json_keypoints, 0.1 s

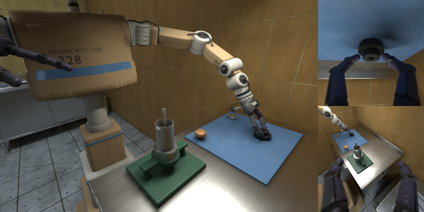R 378 -133 369, 50 71 -50, 82 -57 1, 126, tips 0 -74 146, 0 74 147. L 527 570 44, 54 14 -83, -25 97 0, 52, tips 0 35 146, 0 -34 146. Base. Camera 764 -111 414, -78 50 -38, 55 83 -4
{"right": {"points": [318.7, -218.3, 429.3, 318.2, -91.6, 368.6, 438.5, -174.5, 370.3], "thumb": [0.0, -74.4, 146.1], "index": [0.0, 73.6, 146.7]}, "left": {"points": [461.9, 553.6, 143.6, 517.9, 605.0, 44.0, 536.2, 535.5, 44.3], "thumb": [0.0, 34.6, 145.7], "index": [0.0, -33.8, 146.5]}, "base": [0.0, 0.0, 0.000]}

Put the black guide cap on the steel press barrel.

{"right": {"points": [318.6, -218.3, 429.3, 318.0, -91.6, 368.7, 438.3, -174.4, 370.3]}, "left": {"points": [462.0, 553.8, 143.5, 518.8, 601.8, 43.9, 535.3, 539.0, 44.2], "thumb": [0.0, 29.6, 145.7], "index": [0.0, -28.8, 146.5]}}
